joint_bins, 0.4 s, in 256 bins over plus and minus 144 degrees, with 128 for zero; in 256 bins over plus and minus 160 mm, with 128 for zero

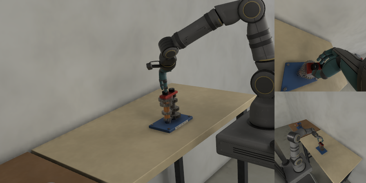R joints -8 5 21 113 -44 59 96, 448 107 166, -1 1 -100, 72 -69 -1, 30, tips 13 18 104, 20 60 105, 5 61 105. Torso joints 541. Base. Camera -443 1202 624, 66 -69 -31, -74 -66 -11

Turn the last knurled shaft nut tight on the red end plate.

128 122 118 134 155 107 72 96 128 128 128 128 128 128 128 128 128 128 128 128 128
